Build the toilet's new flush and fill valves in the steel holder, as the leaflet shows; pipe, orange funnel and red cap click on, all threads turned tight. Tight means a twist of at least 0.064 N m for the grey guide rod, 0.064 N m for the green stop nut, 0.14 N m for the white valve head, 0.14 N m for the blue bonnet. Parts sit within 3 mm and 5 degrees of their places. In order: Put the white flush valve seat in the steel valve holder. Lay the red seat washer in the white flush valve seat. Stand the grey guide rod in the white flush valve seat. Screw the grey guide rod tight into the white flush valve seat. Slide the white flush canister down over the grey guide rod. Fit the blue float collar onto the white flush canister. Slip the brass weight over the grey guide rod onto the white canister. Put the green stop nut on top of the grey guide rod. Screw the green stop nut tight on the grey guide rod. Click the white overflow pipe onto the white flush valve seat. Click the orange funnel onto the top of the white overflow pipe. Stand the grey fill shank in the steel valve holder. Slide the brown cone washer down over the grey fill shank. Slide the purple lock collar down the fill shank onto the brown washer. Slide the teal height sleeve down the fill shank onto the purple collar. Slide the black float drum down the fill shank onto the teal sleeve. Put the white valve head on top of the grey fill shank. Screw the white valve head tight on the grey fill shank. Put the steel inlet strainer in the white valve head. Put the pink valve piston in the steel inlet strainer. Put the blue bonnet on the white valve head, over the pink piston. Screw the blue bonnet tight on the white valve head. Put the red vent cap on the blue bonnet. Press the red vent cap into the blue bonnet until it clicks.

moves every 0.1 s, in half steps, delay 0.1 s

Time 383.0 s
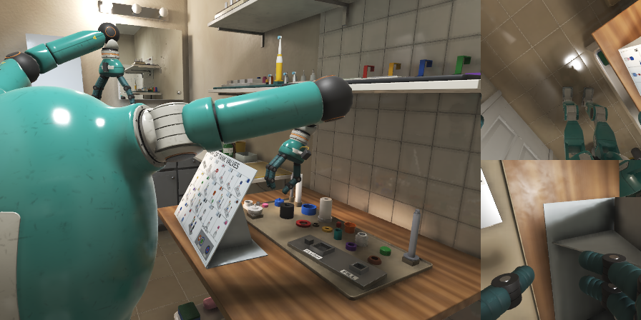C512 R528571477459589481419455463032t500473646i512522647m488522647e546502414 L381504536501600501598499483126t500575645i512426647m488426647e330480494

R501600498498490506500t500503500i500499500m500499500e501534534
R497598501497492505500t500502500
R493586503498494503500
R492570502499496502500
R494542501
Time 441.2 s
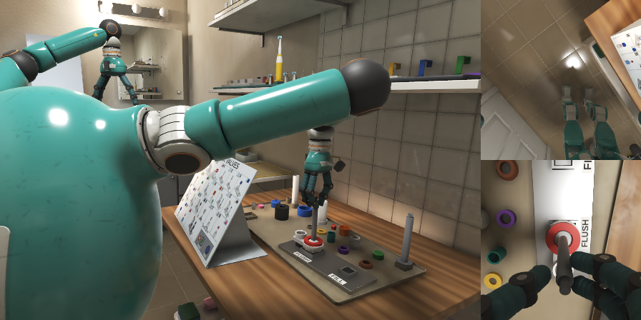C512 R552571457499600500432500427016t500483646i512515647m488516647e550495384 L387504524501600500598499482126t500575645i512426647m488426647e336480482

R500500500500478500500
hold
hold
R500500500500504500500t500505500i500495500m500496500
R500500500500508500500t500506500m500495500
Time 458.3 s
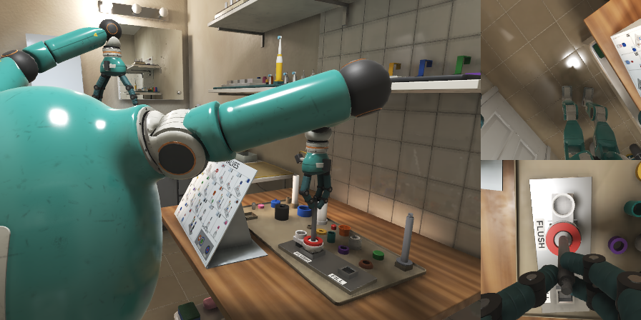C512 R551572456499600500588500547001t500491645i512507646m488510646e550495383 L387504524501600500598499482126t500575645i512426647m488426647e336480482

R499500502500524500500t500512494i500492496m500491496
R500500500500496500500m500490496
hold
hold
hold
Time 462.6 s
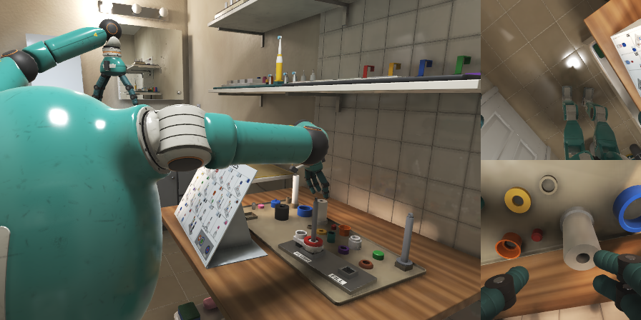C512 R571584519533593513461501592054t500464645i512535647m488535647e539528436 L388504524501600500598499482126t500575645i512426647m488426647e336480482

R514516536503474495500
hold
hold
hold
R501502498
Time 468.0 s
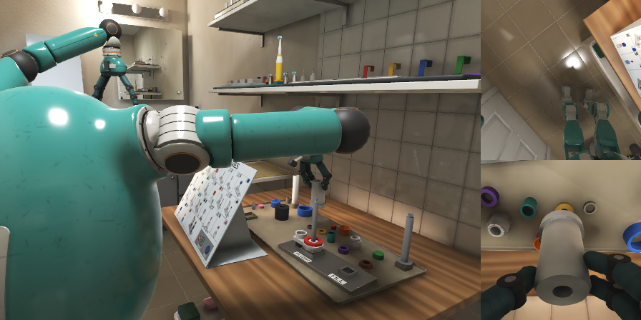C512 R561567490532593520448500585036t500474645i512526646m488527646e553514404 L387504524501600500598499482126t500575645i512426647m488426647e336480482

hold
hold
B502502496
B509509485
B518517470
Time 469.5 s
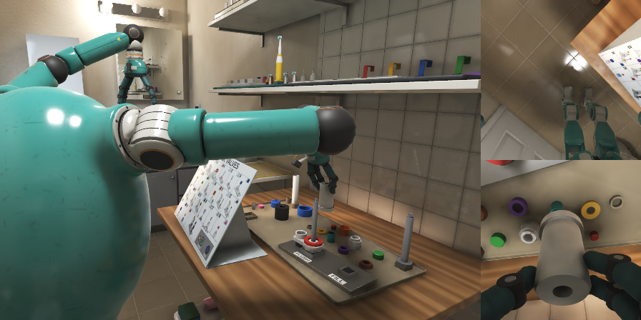C512 R565568481534593514463500593036t500474645i512526646m488527646e542514398 L400504544501600500594499465126t500575645i512426647m488426647e342480511

hold
hold
hold
hold
R497478483
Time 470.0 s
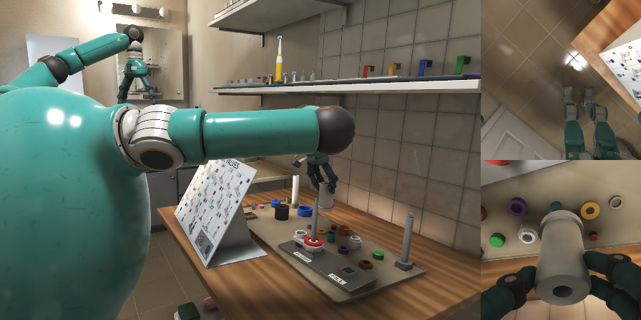C512 R565568481534593514463500593036t500474645i512526646m488527646e542514398 L400504544501600500594499465126t500575645i512426647m488426647e342480512

R494454464
R492436448498498505500
R487430440493498515500
R481432435489496524500
R474442431487494529500
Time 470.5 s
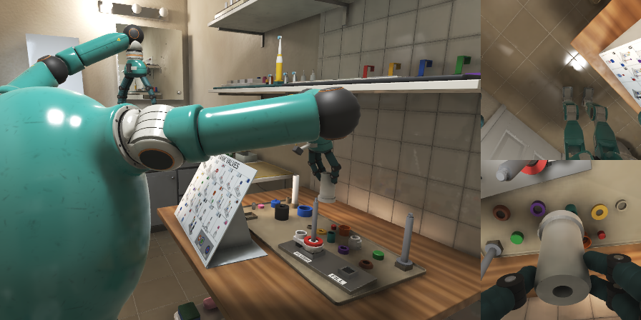C512 R562552467525596510462500592036t500474645i512526646m488527646e540502387 L400504544501600500594499465126t500575645i512426647m488426647e342480512

R468458424485492533500
R463474420485492533500
R466484424489496526500
R471492437493498515500
R481498463497498507500
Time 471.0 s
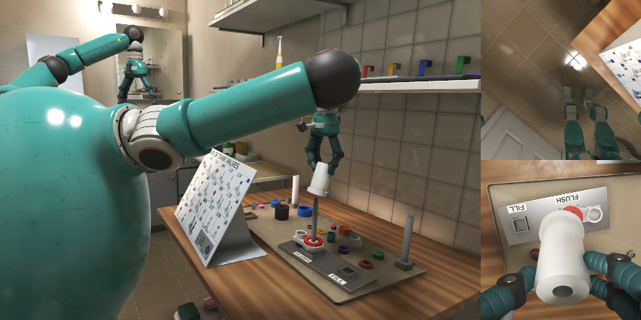C512 R554545448502600501457500590036t500474645i512526646m488527646e532487374 L400504544501600500594499465126t500575645i512426647m488426647e342480512

hold
hold
hold
hold
hold
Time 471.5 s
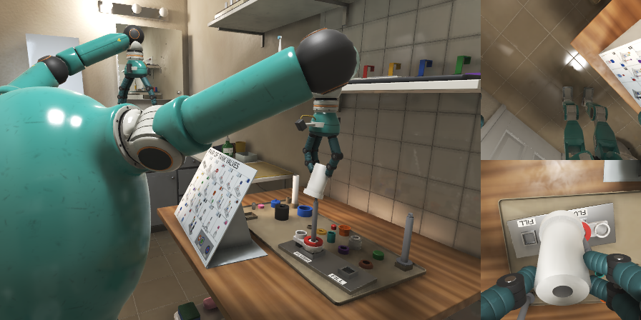C512 R552545445500600500456500590036t500474645i512526646m488527646e531486373 L400504544501600500594499465126t500575645i512426647m488426647e342480512

R499502508503500493500
R499506517507500484500
R498508525511500474500
R497510531514500469500
R498510534515500467500
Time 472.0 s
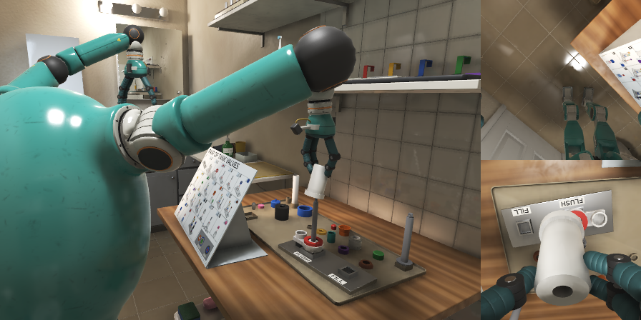C512 R552546450514599507456500590036t500474645i512526646m488527646e530484372 L400504544501600500594499465126t500575645i512426647m488426647e342480512

R498512534516498470500
R497518523511498481500
R499524508506500492500
R499528502
R500532500
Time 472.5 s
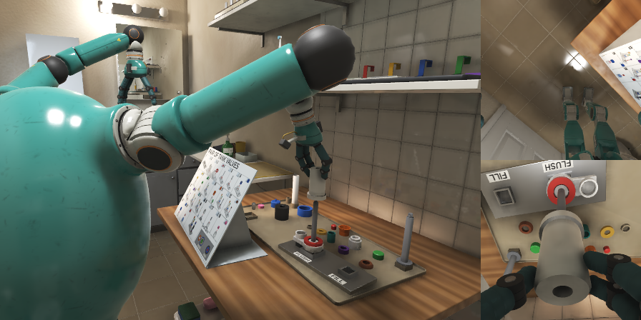C512 R552552456533593516456500590036t500474645i512526646m488527646e531485373 L400504544501600500594499465126t500575645i512426647m488426647e342480512

R500550500
R501568498
R501578498
R501578498
R500578500
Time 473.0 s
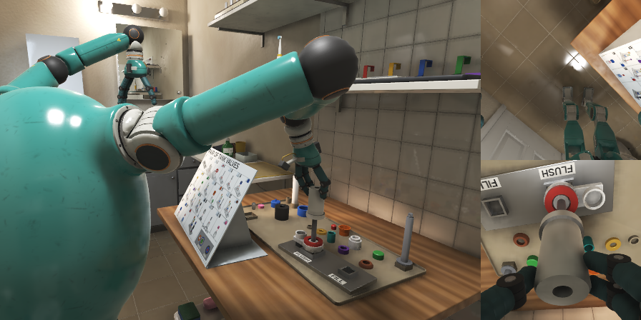C512 R552568456532593516456500590036t500474645i512526646m488527646e534490375 L400504544501600500594499465126t500575645i512426647m488426647e342480512

R500572500
R500550500
R500524500
R500508500
hold
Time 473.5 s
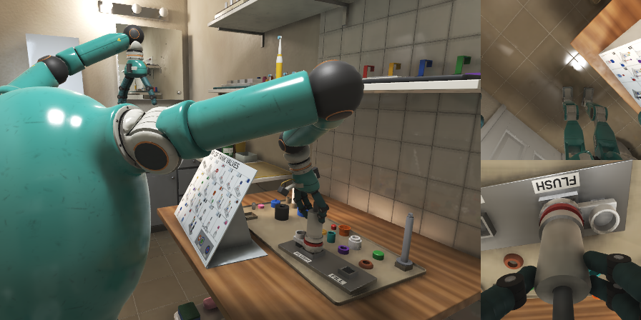C512 R552582456532593516457500590036t500474645i512526646m488527646e537497378 L400504544501600500594499465126t500575645i512426647m488426647e342480512

hold
Rt500510497i500492498m500492498
R500496500t500503499i500497499m500497499
R500492500t500499500i500501500m500501500
R500486500t500498500i500502500m500502500
R500474500t500497500i500503500m500503500
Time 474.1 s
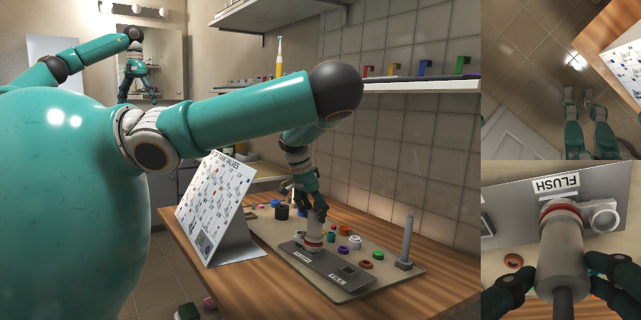C512 R552579456532593516457500590040t500471645i512528646m488529647e537496377 L400504544501600500594499465126t500575645i512426647m488426647e342480512

R502462501t500496500i500504500m500504500
R509454510500498500500t500488500i500512500m500512500
R516456523500496500500t500487500i500513500m500512500
R522464538500494500500
R526472555501490498500
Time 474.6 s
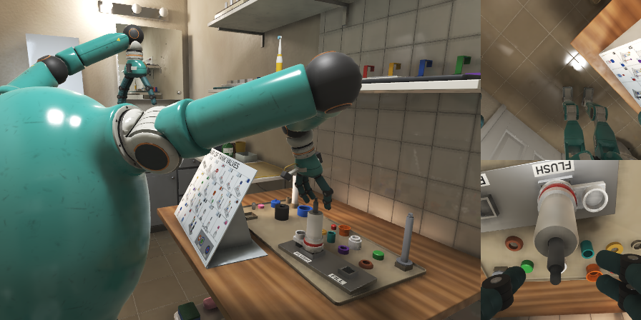C512 R556568462532593517453500588066t500458645i512541646m488541647e536495378 L400504544501600500594499465126t500575645i512426647m488426647e342480512

R525492566501488498500m500502500
R524514574501488498500e525568557 Le500500500
R521536575501490498500e520568564
R518552572501490498500
R515564564501492498500
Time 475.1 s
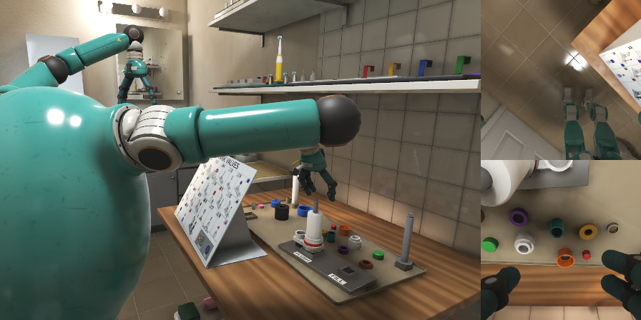C512 R561576482530593521444500583068t500457645i512542646m488542647e542513393 L400504544501600500594499465126t500575645i512426647m488426647e342480512

R512570556501494498500
R511566544502496496500
R508556532501496498500
R504534515
R502510505
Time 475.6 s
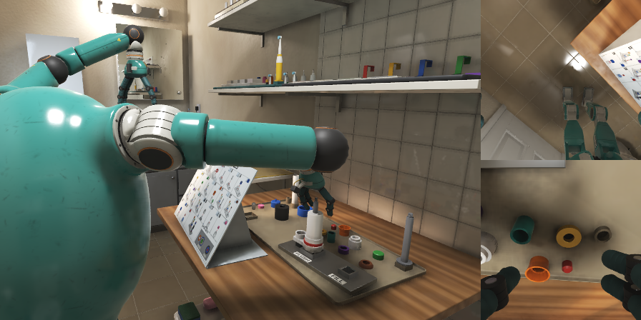C512 R563590491531593522441500581068t500457645i512542646m488542647e542526404 L400504544501600500594499465126t500575645i512426647m488426647e342480512

R500500500
hold
hold
hold
B498498504
B492491514
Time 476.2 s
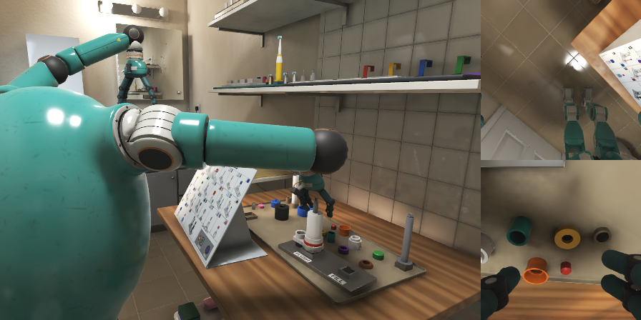C512 R563590492531593522441500581068t500457645i512542646m488542647e542526404 L400504544501600500594499466126t500575645i512426647m488426647e342480511

B485482528
B480475539
B478473543
B479475541
B484481532
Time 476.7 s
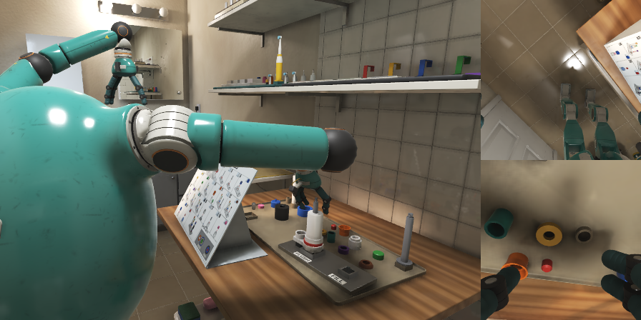C512 R560590499527593526431500572068t500457645i512542646m488542647e550526409 L391503528501600501598499479126t500575645i512426647m488426647e337480488

B491489518
hold
hold
hold
hold
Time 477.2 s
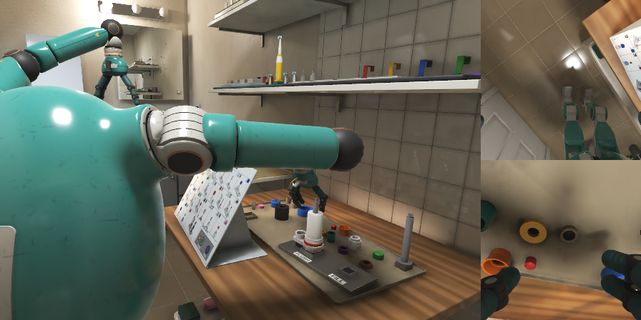C512 R558590501527593527428500570068t500457645i512542646m488542647e552526411 L388504526501600500598499482126t500575645i512426647m488426647e337480483

hold
hold
hold
hold
R476506518511500488500
